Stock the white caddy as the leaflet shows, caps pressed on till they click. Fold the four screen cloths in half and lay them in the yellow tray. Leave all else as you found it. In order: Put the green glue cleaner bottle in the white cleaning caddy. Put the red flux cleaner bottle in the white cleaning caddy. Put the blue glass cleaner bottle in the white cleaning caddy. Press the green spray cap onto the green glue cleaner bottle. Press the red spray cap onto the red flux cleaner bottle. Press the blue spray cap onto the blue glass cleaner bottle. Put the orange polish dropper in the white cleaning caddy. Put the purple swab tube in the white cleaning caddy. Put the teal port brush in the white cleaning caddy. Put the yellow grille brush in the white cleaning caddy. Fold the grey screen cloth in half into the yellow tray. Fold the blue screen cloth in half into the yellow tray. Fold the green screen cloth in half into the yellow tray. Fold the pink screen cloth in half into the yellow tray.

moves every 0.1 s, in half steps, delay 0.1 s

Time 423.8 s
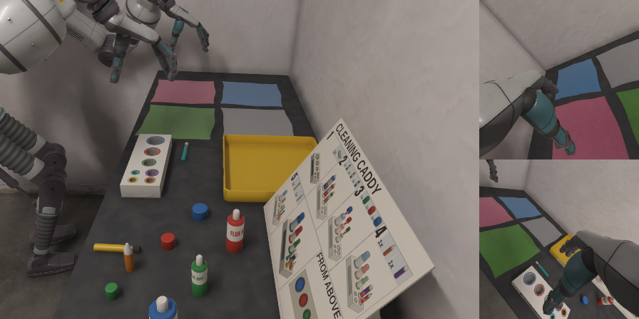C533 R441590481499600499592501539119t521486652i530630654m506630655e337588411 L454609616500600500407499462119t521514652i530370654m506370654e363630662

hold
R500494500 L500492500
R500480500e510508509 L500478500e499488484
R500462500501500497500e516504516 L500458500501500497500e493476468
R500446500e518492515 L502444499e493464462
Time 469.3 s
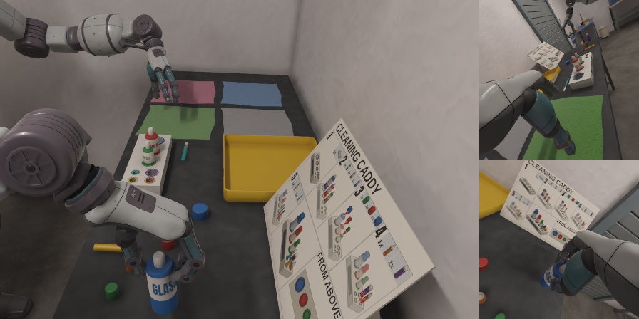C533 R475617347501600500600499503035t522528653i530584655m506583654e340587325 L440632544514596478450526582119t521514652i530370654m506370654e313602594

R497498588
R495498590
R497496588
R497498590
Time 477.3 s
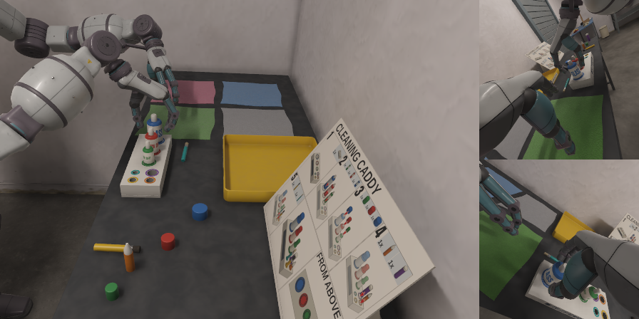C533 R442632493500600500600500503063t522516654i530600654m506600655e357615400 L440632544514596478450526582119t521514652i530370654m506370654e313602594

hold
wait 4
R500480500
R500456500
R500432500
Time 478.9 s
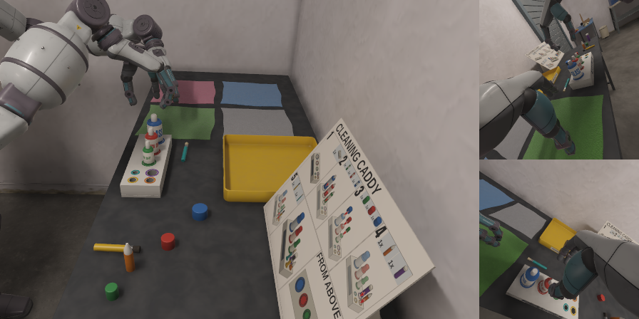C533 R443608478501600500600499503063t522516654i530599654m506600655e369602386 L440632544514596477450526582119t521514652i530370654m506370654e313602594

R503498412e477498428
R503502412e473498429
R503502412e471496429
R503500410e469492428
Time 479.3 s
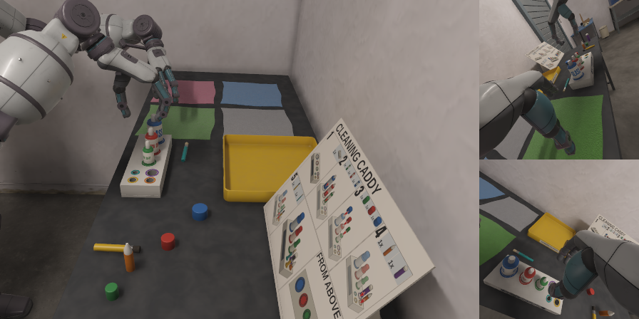C533 R443608459500600500600500503063t522516654i530599654m506600655e364602371 L440632544514596477450527582119t521514652i530370654m506370654e313602594

R501504411e467492429
R502506413e466492431
R503508412e464490432
R503512412
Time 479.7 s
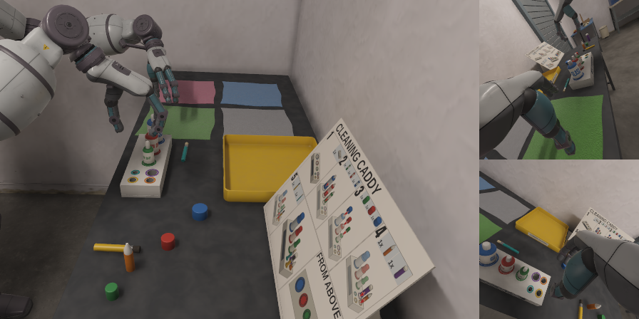C533 R444609438500600500600500503063t522516654i530599654m506600655e355600352 L440632544514596477450527582119t521514652i530370654m506370654e313602594

R505514411
R503516412e453498449
R503514412e452498453
R502514415
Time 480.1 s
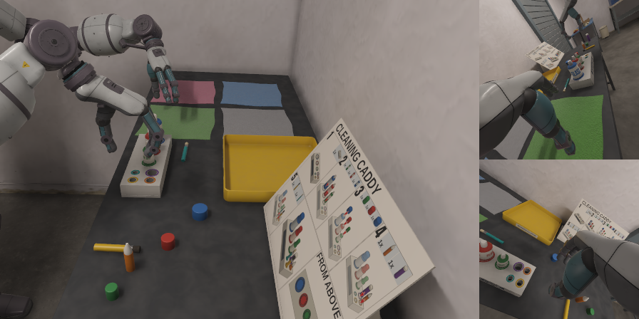C533 R444612422500600500600500503063t522516654i530599654m506600655e348599342 L440632544514596477450527582119t521514652i530370654m506370654e313602594

R503514412
R503516412
R503516412
R503514412
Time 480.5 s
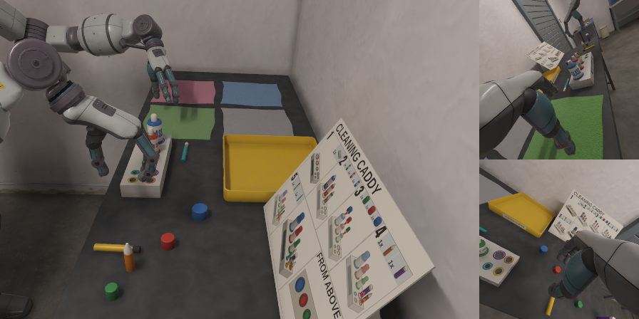C533 R445615403500600500600500503063t522516654i530599654m506600655e338596331 L440632544514596477450527582119t521514652i530370654m506370654e313602594

R503514412
R504514414
R504514414
R503514412
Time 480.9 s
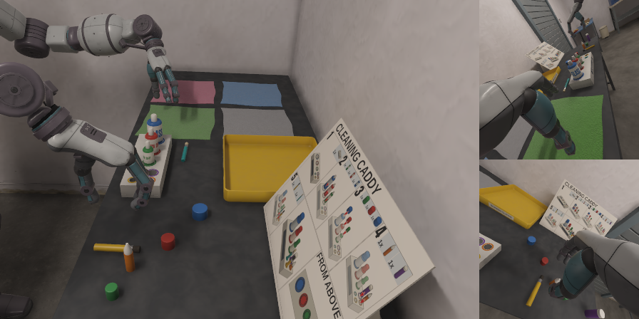C533 R446618384500600500600500503063t522516654i530599654m506600655e329591321 L440632544514596477450527582119t521514652i530370654m506370654e313602594

R503516412e464466457
R502522421
R503528429
R501544449
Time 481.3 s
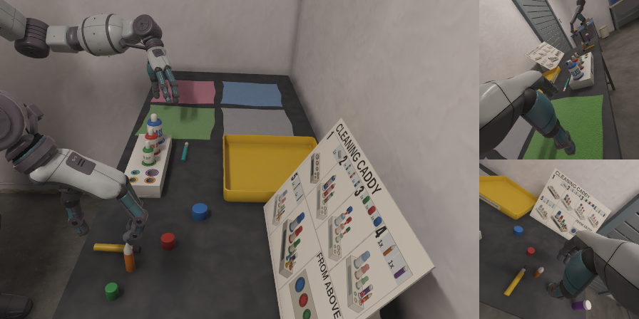C533 R447622367500600501600500503063t522516654i530599654m506600655e321585313 L440632544514596478450526582119t521514652i530370654m506370654e313602594

R502560468
R503576484
R502582495
R500578500
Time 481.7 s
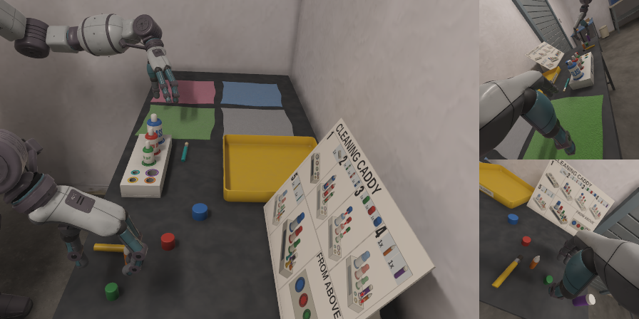C533 R447637360500600501600500503063t522516654i530599654m506600655e316588313 L440632544514596478450526582119t521514652i530370654m506370654e313602594

R500566500
R500548500
R500534500
R500518500
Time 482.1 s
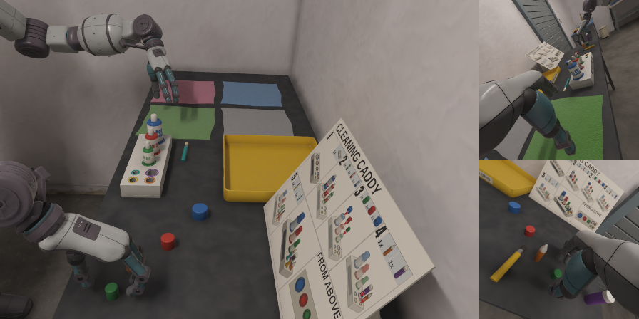C533 R447648360500600500600500503063t522516654i530599654m506600655e315591315 L440632544514596478450526582119t521514652i530370654m506370654e313602594

hold
R500500500
hold
Rt500502500i500498500m500498500
R500502500t500506500i500495500m500495500
Rm500495500
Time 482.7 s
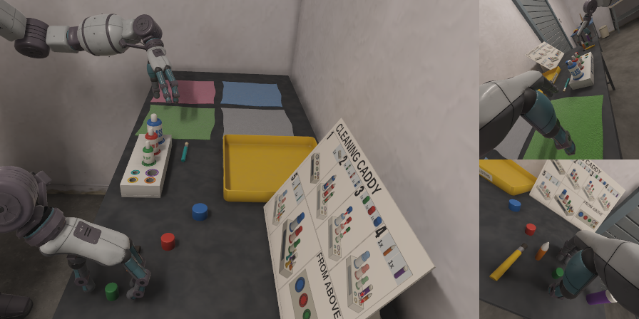C533 R447650360500600500600500503062t522517654i530599654m506599655e315592316 L440632544514596478450526582119t521514652i530370654m506370654e313602594

Rt500505500i500495500m500495500
Rt500504500i500495500m500495500
Rt500504500i500495500m500495500
Rt499504500i500495500m500495500
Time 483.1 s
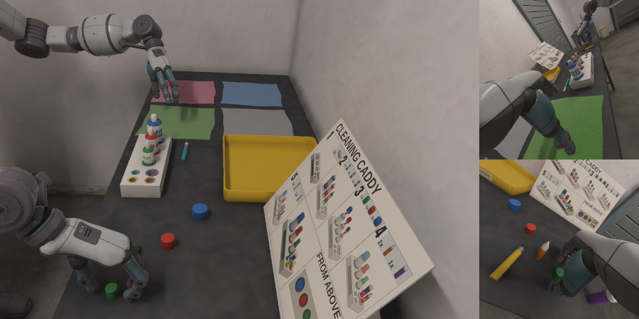C533 R447650360500600500600500503048t522524654i530592654m506592655e315592316 L440632544514596478450526582119t521514652i530370654m506370654e313602594

Rt499505500i500495500m500495500
Rt500505500i500495500m500495500
Rt500505500i500495500m500495500
Rt500505500i500495500m500495500
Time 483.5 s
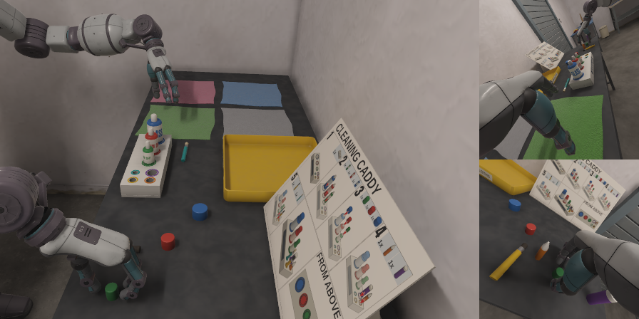C533 R447650360500600500600500503037t521528654i530586654m506586655e315592316 L440632544514596478450526582119t521514652i530370654m506370654e313602594

Rt500506500i500495500m500495500
Rt500506500i500495500m500495500
Rt500506500i500495500m500495500
Rt500506500i500495500m500495500
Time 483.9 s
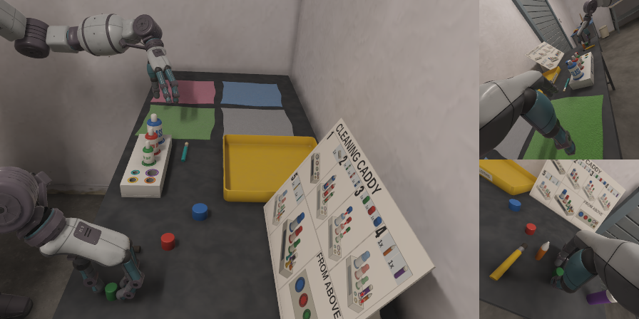C533 R447650360500600500600500503022t522536654i530579655m506579655e315592316 L440632544514596478450526582119t521514652i530370654m506370654e313602594

Rt500506500i500495500m500495500
Rt500503500i500495500m500495500
Rt500506498i500497499m500499499
Rt501514495i500493497m500497498
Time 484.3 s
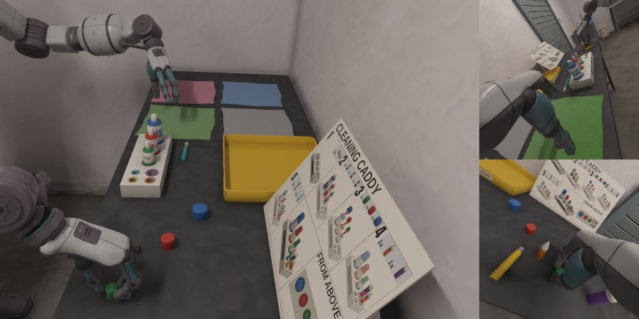C533 R447650360500600500600500503015t522539654i530575655m506575655e315592316 L440632544514596478450526582119t521514652i530370654m506370654e313602594

Rt502523492i499488495m500494497
Rt502523492i499486495m501492497
Ri499486495m501491496
hold
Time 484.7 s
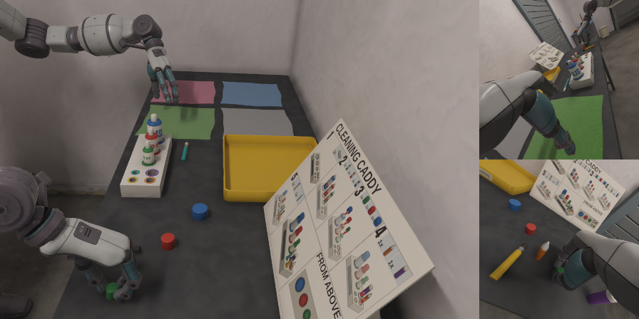C533 R447650360500600500600500503011t522543653i530574654m506575655e315592316 L440632544514596478450526582119t521514652i530370654m506370654e313602594

hold
R500480500
R500458500
R500434500
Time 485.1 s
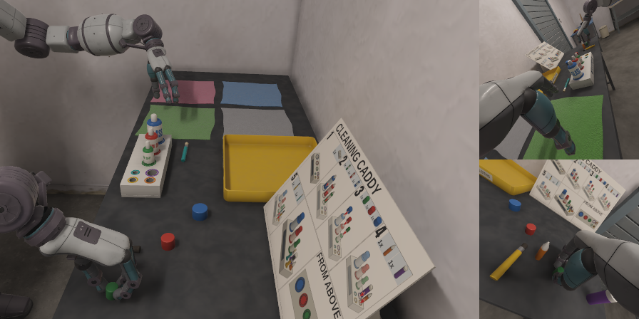C533 R447647360500600500600500503011t522543653i530574654m506575654e315591315 L440632544514596478450526582119t521514652i530370654m506370654e313602594

R498422501
R500412500
R499414503
R499422509499500503500
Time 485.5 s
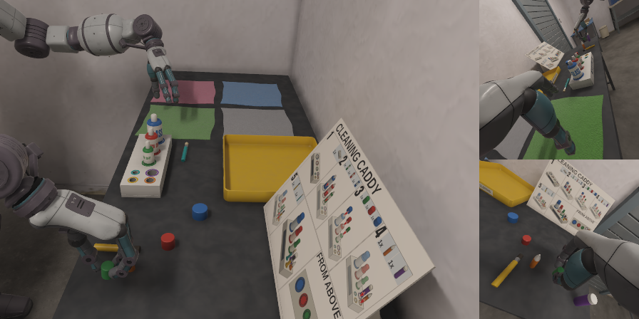C533 R447633360501600500600499503011t522543653i530574654m506575654e316587312 L440632544514596478450526582119t521514652i530370654m506370654e313602594

R499434522
R500452542
R499470559
R498484573
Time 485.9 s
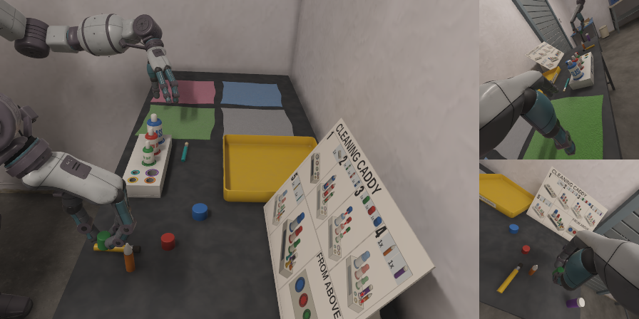C533 R447618367500600500600500503011t522543653i530574654m506575654e322585313 L440632544514596478450526582119t521514652i530370654m506370654e313602594

R496492582
R498498587e536526536
R498498587
R498498587
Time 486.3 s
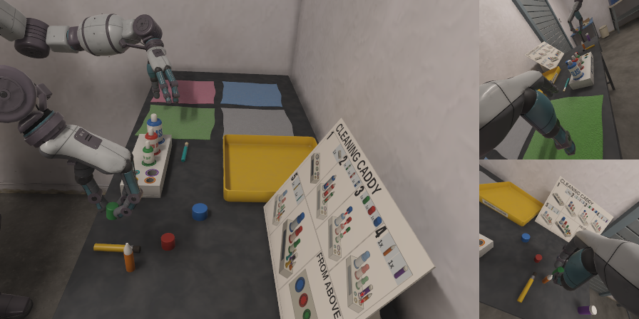C533 R446616382500600500600500503011t522543653i530574654m506575654e328589318 L440632544514596478450526582119t521514652i530370654m506370654e313602594

R497498588
R497496588
R498498587
R498498587
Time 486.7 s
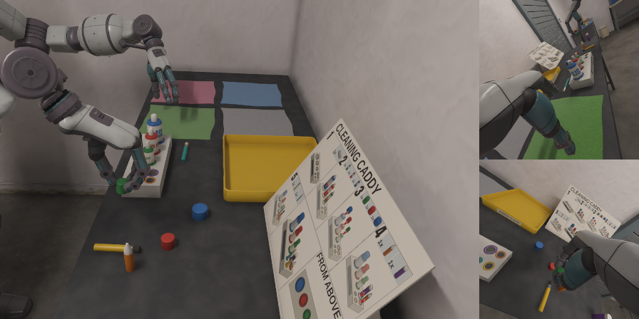C533 R446616400500600500600500503011t522543653i530574654m506575654e336595328 L440632544514596478450526582119t521514652i530370654m506370654e313602594

R497498588
R497498588
R497498588e538516555
R498496587
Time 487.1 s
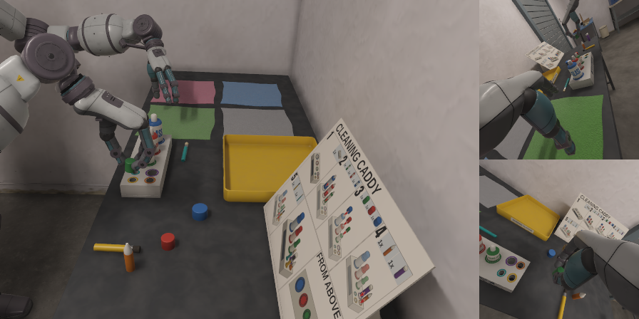C533 R445615421499600500600501503011t522543653i530574654m506575654e346601344 L440632544514596478450526582119t521514652i530370654m506370654e313602594

R498496587
R497498588
R498498585
R498498585
